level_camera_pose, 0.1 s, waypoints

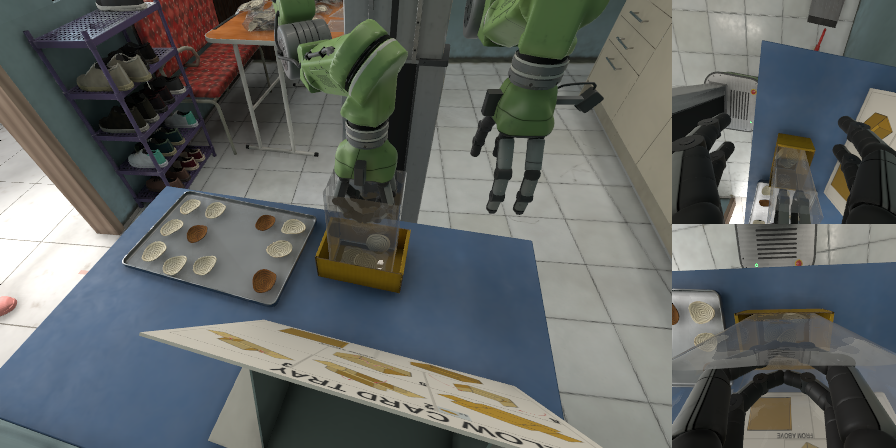R 31 416 416, 0 100 0, 96 0 -26, 0, tips 19 -8 141, 18 2 137, -18 5 139, -18 -5 139. L 234 339 411, 0 100 0, -11 0 -99, 120, tips 19 68 146, 18 -68 147, -18 -68 147, -18 68 146. Base. Camera 555, -4 73 68, 100 5 0
R508604354500600500596500474000t500500500i500500500m500500500r500500500 L559585353500600500489500401120t500500500i500500500m500500500r500500500 B500500500

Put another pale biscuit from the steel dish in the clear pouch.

R508591354500600500596500473027t500487506i500520509m500516508r500484507 L559585353500600499489499401120t499501500m500499500r500499500
